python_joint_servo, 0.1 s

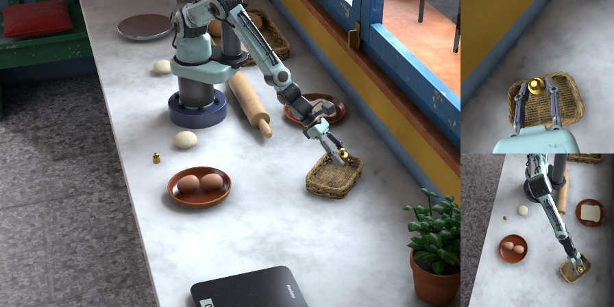R joints -51 54 25 105 -2 -18 149, 128 505 80, 0 72 -69, 100 0 1, 30. Camera 1598 1101 1137, -71 -44 -55, -51 86 -4
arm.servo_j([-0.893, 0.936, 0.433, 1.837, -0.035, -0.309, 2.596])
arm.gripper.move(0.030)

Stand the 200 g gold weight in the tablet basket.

arm.servo_j([-0.895, 0.939, 0.433, 1.835, -0.034, -0.311, 2.597])
arm.gripper.move(0.022)
